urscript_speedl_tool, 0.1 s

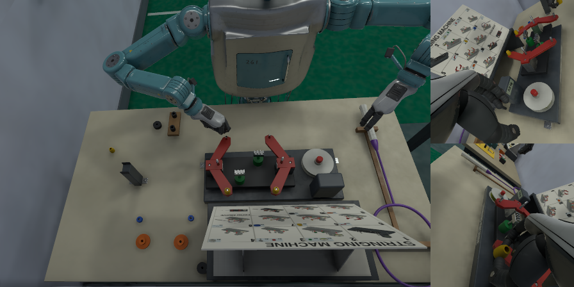R -66 806 483, 2 100 1, 90 -2 -44, 6, tips 17 32 106, 18 62 108, 6 44 67. L 416 708 442, 0 100 0, 68 0 73, 40, tips 15 -19 124, 24 -74 125, 6 -74 125. Base. Camera 972, -8 88 47, 100 9 0

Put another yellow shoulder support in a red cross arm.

speedl(in_tool([0.066, 0.207, -0.068, 0.02, -0.01, 0.06]), a=5) # right
rq_move(255) # right
set_thumb([0.000, 0.000, 0.000]) # right
set_index([0.000, 0.000, 0.000]) # right
set_middle([0.000, 0.000, 0.000]) # right
speedl(in_tool([0.000, 0.000, 0.000, 0.00, 0.00, 0.00]), a=5) # left
rq_move(148) # left
set_thumb([0.000, 0.000, 0.000]) # left
set_index([0.000, 0.000, 0.000]) # left
set_middle([0.000, 0.000, 0.000]) # left
set_base([0.000, 0.000, 0.00])
